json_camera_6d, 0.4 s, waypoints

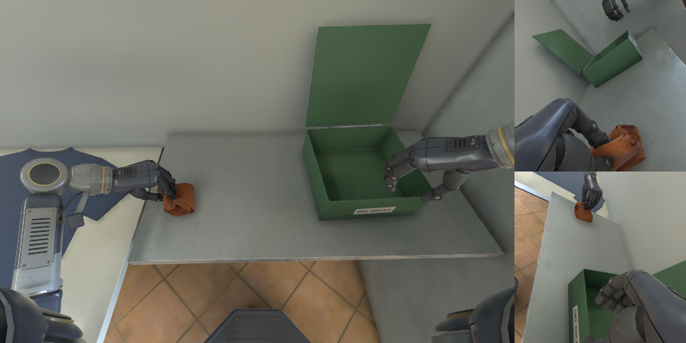R 296 37 434, 0 62 78, -88 -37 30, 46, tips 15 17 125, 21 77 125, 4 77 125, -12 78 122, -27 80 110. L -225 60 579, 37 46 81, -85 52 10, 5, tips 14 -29 124, 22 -48 125, 7 -49 127, -13 -47 122, -28 -49 110. Base. Head 0 52. Camera 544, 0 -62 -78
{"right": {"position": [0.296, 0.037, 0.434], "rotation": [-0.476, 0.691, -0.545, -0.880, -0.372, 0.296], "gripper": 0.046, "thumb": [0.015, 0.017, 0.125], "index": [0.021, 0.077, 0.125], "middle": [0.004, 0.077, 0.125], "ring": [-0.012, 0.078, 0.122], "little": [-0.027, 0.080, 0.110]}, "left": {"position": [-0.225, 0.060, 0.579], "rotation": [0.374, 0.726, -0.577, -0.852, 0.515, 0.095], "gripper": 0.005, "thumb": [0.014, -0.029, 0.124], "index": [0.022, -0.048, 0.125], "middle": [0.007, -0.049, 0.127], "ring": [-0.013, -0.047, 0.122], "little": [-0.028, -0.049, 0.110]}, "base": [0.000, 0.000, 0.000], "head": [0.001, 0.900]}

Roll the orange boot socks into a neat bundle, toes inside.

{"right": {"position": [0.289, 0.036, 0.435], "rotation": [-0.464, 0.695, -0.549, -0.886, -0.363, 0.289], "gripper": 0.046, "thumb": [0.015, 0.016, 0.125], "index": [0.021, 0.077, 0.125], "middle": [0.004, 0.078, 0.126], "ring": [-0.012, 0.078, 0.122], "little": [-0.027, 0.080, 0.110]}, "left": {"position": [-0.228, 0.061, 0.578], "rotation": [0.378, 0.724, -0.577, -0.865, 0.499, 0.060], "gripper": 0.000, "thumb": [0.019, -0.065, 0.109], "index": [0.019, -0.029, 0.115], "middle": [0.005, -0.038, 0.120], "ring": [-0.013, -0.048, 0.122], "little": [-0.028, -0.049, 0.110]}, "base": [0.000, 0.000, 0.000], "head": [0.001, 0.900]}
